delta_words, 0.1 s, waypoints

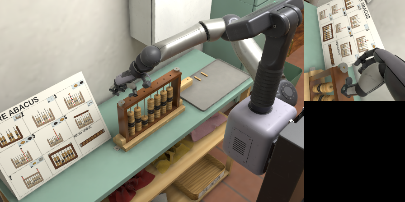R -102 844 976, 0 100 1, -99 0 13, 20, tips 13 16 91, 14 62 92, 5 37 62, -8 34 55. Base. Camera 1086, 0 66 75, 100 0 0

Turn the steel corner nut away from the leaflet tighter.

R right 25 up 6 away 25 ccw 8 close 1t500500500i500500500m500500499r500500500 B500500500
